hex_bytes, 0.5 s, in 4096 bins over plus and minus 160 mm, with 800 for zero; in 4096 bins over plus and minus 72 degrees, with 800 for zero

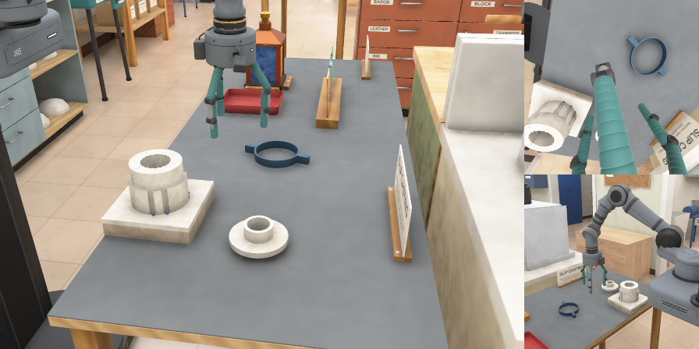R -67 439 995, -1 100 1, 54 0 84, 115. Base. Camera 571, -1 49 87, 100 1 0

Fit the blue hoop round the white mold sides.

6DBD98AAB7FF800745007800800800
